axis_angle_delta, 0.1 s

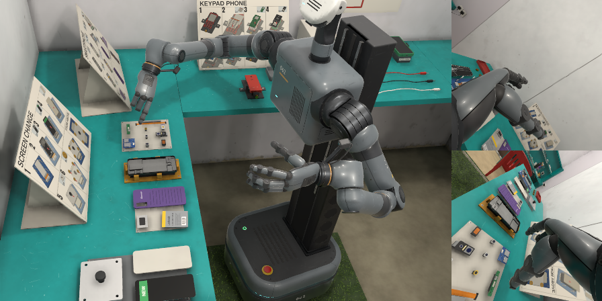R 566 -258 139, 40 -7 -91, 35 93 9, 69, tips 17 -12 122, 29 103 124, 6 44 75, -13 40 67. L 392 318 380, 60 -79 10, -80 -60 -1, 96, tips 17 13 122, 29 -106 124, 6 -107 125, -18 -107 121. Base. Camera 854 1019 1164, -33 -66 -68, -92 39 7

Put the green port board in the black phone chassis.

right position: 0.5 -0.7 -1.0; rotation: 0.09 1.00 0.00 3.0; gripper: 5.1; thumb: 0.0 1.1 0.2; index: -0.1 -1.6 -0.2; middle: 0.0 0.0 0.0; ring: 0.0 0.0 0.0
left position: 0.0 0.0 0.0
base: 0.0 0.0 0.0
